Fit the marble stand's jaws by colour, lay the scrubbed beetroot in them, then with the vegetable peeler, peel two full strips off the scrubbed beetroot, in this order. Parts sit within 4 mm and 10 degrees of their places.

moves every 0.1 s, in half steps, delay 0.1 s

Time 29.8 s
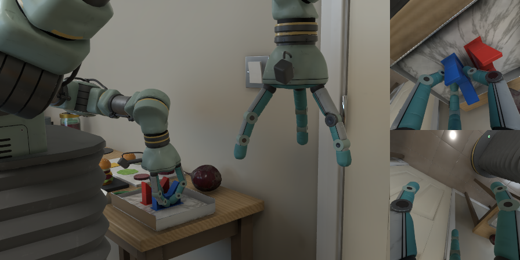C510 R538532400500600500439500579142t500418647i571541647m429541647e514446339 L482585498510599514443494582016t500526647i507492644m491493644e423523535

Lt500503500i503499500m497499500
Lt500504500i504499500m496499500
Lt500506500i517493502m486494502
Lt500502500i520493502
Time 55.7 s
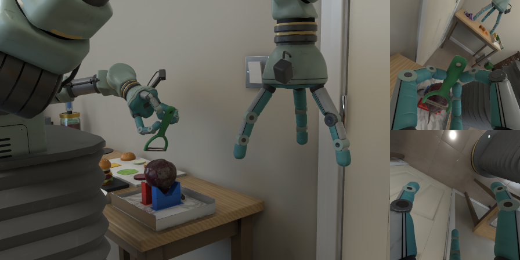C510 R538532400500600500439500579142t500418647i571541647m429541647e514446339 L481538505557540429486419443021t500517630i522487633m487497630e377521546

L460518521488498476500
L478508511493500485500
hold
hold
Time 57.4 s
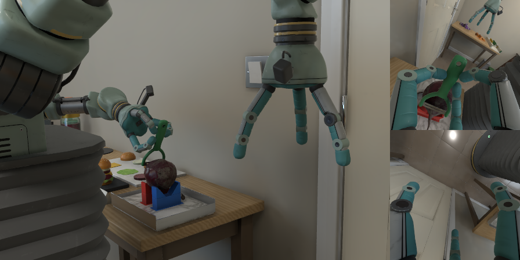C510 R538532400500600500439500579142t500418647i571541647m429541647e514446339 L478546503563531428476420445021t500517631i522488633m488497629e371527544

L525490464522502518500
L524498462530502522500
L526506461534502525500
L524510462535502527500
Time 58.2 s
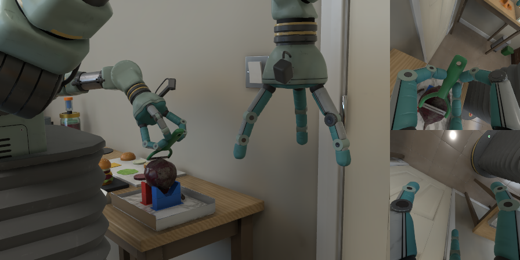C510 R538532400500600500439500579142t500418647i571541647m429541647e514446339 L487548492548567444493439421021t500517631i522488633m488497629e392513548

L518524469537502527500
L518526471535502527500
L517528474535502527500
L515532474537502527500
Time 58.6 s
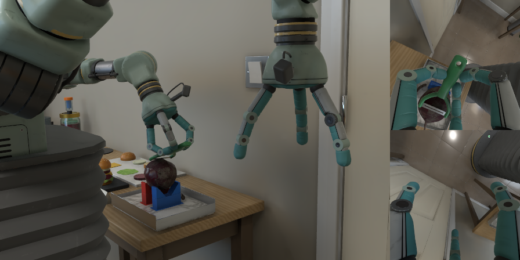C510 R538532400500600500439500579142t500418647i571541647m429541647e514446339 L490553487535585460500457410021t500517631i522488633m488496629e408504545

L511534477537502527500
L511536477537502527500
L510536479535502527500
L508538482535502527500
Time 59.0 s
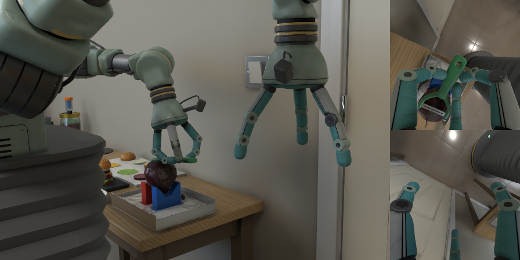C510 R538532400500600500439500579142t500418647i571541647m429541647e514446339 L492560483518597482504481402021t500517631i522488633m488496629e429495536

L505540485535502527500t500496496i488506493m502496502
L503542487537502527500
L502542489537502527500
L502544491537504527500
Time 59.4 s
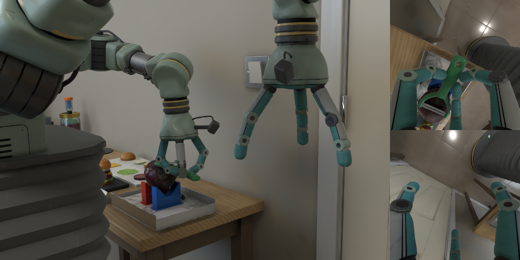C510 R538532400500600500439500579142t500418647i571541647m429541647e514446339 L493566481504600500504500400021t500517630i522487633m488496630e440492527

L500544492534504525500
L499544494534502525500
L502532491529502520500
L507518486520502514500
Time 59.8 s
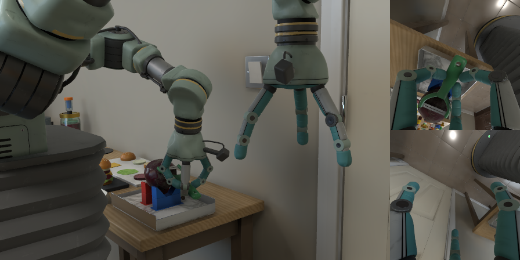C510 R538532400500600500439500579142t500418647i571541647m429541647e514446339 L493574480489597522501522402021t500517630i522487633m488496630e454490513

L514494479
L517478474500500500500
L514466479492498494500m503497500
L508462488487498489500t500499500i490507494m506500495
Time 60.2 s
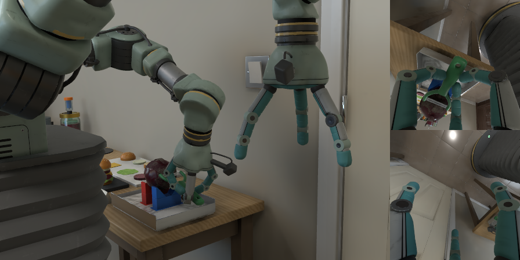C510 R538532400500600500439500579142t500418647i571541647m429541647e514446339 L496575477483594530498531405021t500516629i521486633m487496631e460490504

L503450497480498482500
L500438500474498477500i489507494m506500496
L492430508472492476500t500497498i488507493
L481434517475484479500m506500497
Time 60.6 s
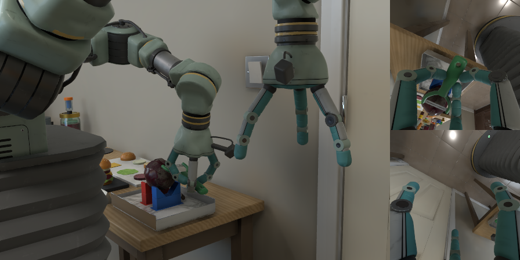C510 R538532400500600500439500579142t500418647i571541647m429541647e514446339 L497568475491597521502521402021t500517630i522487633m488497629e455487510

L470442531482472485500t500495498i486508493m508500497
L460448542490464492500
L452454552493458495500
L447456555495454497500i487508493m507499498
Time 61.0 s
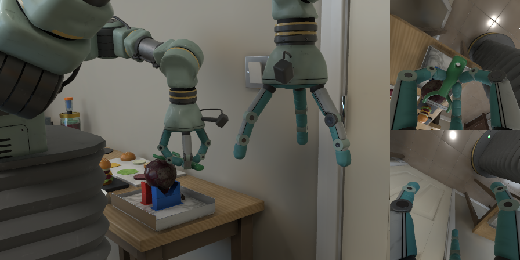C510 R538532400500600500439500579142t500418647i571541647m429541647e514446339 L494558479499600508516508402020t500516630i521487633m488497630e445483522

L443458558493454497500t500497498i489508493m506498498
L443458558496454499500i490507494m505498499
L443460558494454499500t500498499i491507495m504497500
L445460557496454499500t500499499i491506495m503497500
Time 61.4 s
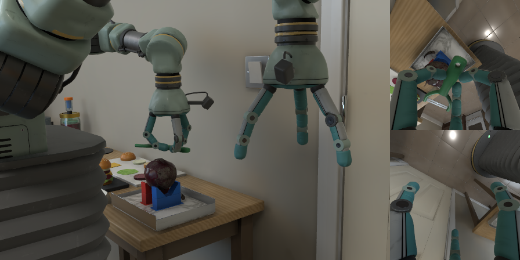C510 R538532400500600500439500579142t500418647i571541647m429541647e514446339 L485551489499600504542504409020t500516630i521487633m488497630e432481531

L447460555495456497500i492506495
L450462552495458497500m502496500
L456468543496466499500t500499499
L468476532496474499500t500500501i493505496m503498498
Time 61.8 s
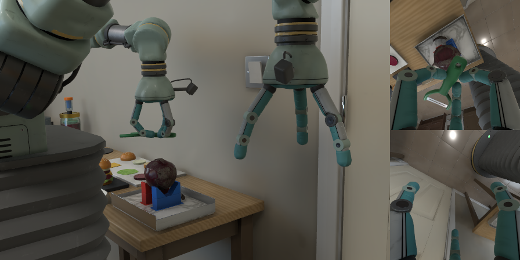C510 R538532400500600500439500579142t500418647i571541647m429541647e514446339 L477544498500600501564501424021t500517630i522487634m487497631e419479538

L481486517498486500500i492505496
Lt500499500
Lm504498499
hold
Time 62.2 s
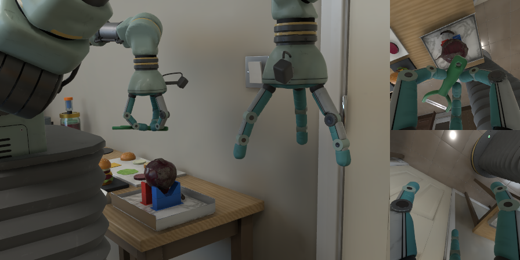C510 R538532400500600500439500579142t500418647i571541647m429541647e514446339 L473542503500600499573499432021t500517631i522487634m487497630e413478541

Lt500499499
hold
L496498501
L494498501
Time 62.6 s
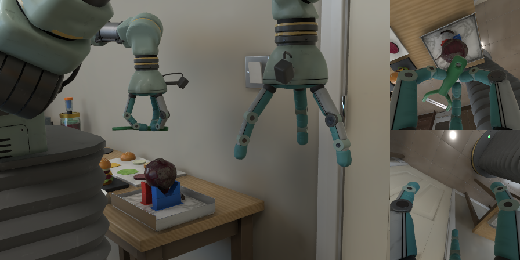C510 R538532400500600500439500579142t500418647i571541647m429541647e514446339 L473542503500600499573500432021t500517631i522487634m487497631e414478541

L495498503
hold
hold
hold
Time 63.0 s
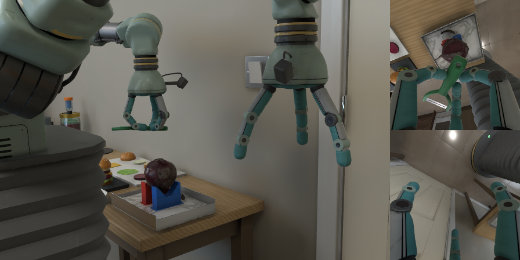C510 R538532400500600500439500579142t500418647i571541647m429541647e514446339 L472542503500600499573500432021t500517631i522487634m487497631e413478541

L500498500503496495500
L502496500506490488500
L504496501508482480500
L507496503510476473500
